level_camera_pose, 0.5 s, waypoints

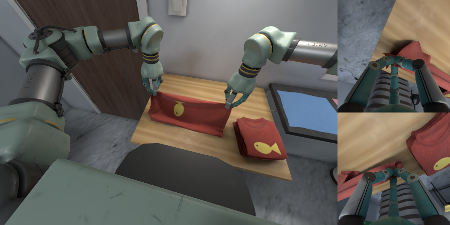R 265 406 340, -3 99 -11, 28 -10 -95, 2, tips 0 -10 146, 5 3 148, -11 5 147. L -72 407 424, -3 99 -10, 69 10 72, 3, tips 0 10 146, 5 -3 147, -11 -4 146. Base. Camera 1350, 0 81 59, 100 0 0
R566602335497599489528490405002t500500500i500500500m500500500 L482602356497599490569510572003t500500500i500500500m500500500 B500500500

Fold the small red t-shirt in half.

R564597327494597478528480406040t500529480i463479462m535481468 L480597348494597478568520570036t500472481i466521464m534517471
